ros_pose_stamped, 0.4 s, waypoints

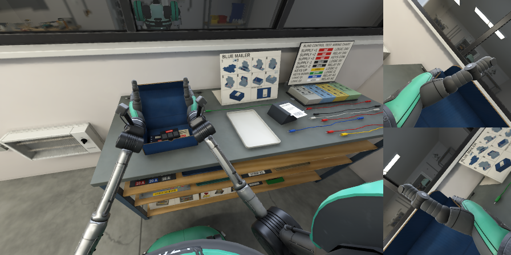R 598 -44 194, 67 74 -1, 74 -67 0, 96, tips 123 19 41, 26 139 103, 4 139 114, -17 145 97, -39 124 84. L 595 45 201, 70 -72 -1, -72 -70 -1, 96, tips 123 -19 41, 24 -136 105, 4 -139 114, -17 -145 98, -39 -123 85. Base. Head -12 41. Camera 116 -17 497, 68 -15 -72, -20 -98 2
right_pose: {position: {x: 0.5984, y: -0.0440, z: 0.1940}, orientation: {x: -0.650, y: -0.289, z: -0.642, w: 0.287}}
right_gripper: {position: 0.0960}
right_thumb: {thumb_x: 0.1229, thumb_y: 0.0187, thumb_z: 0.0410}
right_index: {index_x: 0.0259, index_y: 0.1385, index_z: 0.1029}
right_middle: {middle_x: 0.0038, middle_y: 0.1392, middle_z: 0.1141}
right_ring: {ring_x: -0.0175, ring_y: 0.1454, ring_z: 0.0973}
right_little: {little_x: -0.0387, little_y: 0.1236, little_z: 0.0844}
left_pose: {position: {x: 0.5946, y: 0.0452, z: 0.2006}, orientation: {x: 0.653, y: -0.280, z: 0.650, w: 0.270}}
left_gripper: {position: 0.0960}
left_thumb: {thumb_x: 0.1233, thumb_y: -0.0186, thumb_z: 0.0412}
left_index: {index_x: 0.0242, index_y: -0.1359, index_z: 0.1049}
left_middle: {middle_x: 0.0044, middle_y: -0.1393, middle_z: 0.1142}
left_ring: {ring_x: -0.0174, ring_y: -0.1446, ring_z: 0.0979}
left_little: {little_x: -0.0386, little_y: -0.1234, little_z: 0.0848}
base: {forward: 0.0000, left: 0.0000, turn_left: 0.000}
head: {pan: -0.201, tilt: 0.720}

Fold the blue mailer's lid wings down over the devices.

right_pose: {position: {x: 0.5958, y: -0.0425, z: 0.1945}, orientation: {x: -0.649, y: -0.290, z: -0.642, w: 0.286}}
right_thumb: {thumb_x: 0.1232, thumb_y: 0.0185, thumb_z: 0.0415}
right_index: {index_x: 0.0261, index_y: 0.1414, index_z: 0.0991}
right_middle: {middle_x: 0.0038, middle_y: 0.1392, middle_z: 0.1142}
right_ring: {ring_x: -0.0177, ring_y: 0.1471, ring_z: 0.0944}
right_little: {little_x: -0.0387, little_y: 0.1238, little_z: 0.0839}
left_pose: {position: {x: 0.5918, y: 0.0405, z: 0.2001}, orientation: {x: 0.653, y: -0.280, z: 0.650, w: 0.270}}
left_thumb: {thumb_x: 0.1235, thumb_y: -0.0185, thumb_z: 0.0413}
left_index: {index_x: 0.0244, index_y: -0.1322, index_z: 0.1089}
left_middle: {middle_x: 0.0041, middle_y: -0.1385, middle_z: 0.1144}
left_ring: {ring_x: -0.0174, ring_y: -0.1446, ring_z: 0.0980}
left_little: {little_x: -0.0387, little_y: -0.1234, little_z: 0.0848}
base: {forward: -0.0001, left: 0.0001, turn_left: 0.000}
